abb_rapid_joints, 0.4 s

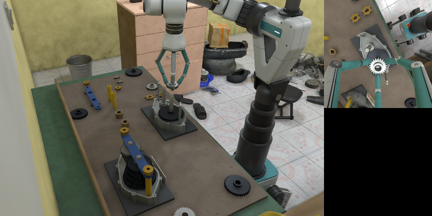R joints 112 26 -96 94 -74 91 121, 491 -3 1034, 0 1 -100, -59 81 1, 40, tips 0 -25 198, 22 13 198, -25 14 199. Torso joints 315. Base. Camera 870 830 1563, -31 -76 -57, -93 37 1
MoveAbsJ [111.8,26.3,-96.0,94.2,-73.6,90.7,120.8], vmax, fine, tool0;
g_MoveTo 39.8;
Set_thumb [0.0,-25.0,197.8];
Set_index [21.8,12.9,198.4];
Set_middle [-24.6,14.3,199.1];
Set_torso [314.7];
Set_base [0.0,0.0,0.0];

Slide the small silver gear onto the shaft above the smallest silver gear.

MoveAbsJ [111.0,31.7,-97.3,95.1,-75.7,90.8,117.2], vmax, fine, tool0;
g_MoveTo 25.1;
Set_thumb [0.0,-7.4,192.8];
Set_index [-4.5,0.3,188.6];
Set_middle [4.4,-1.9,188.9];
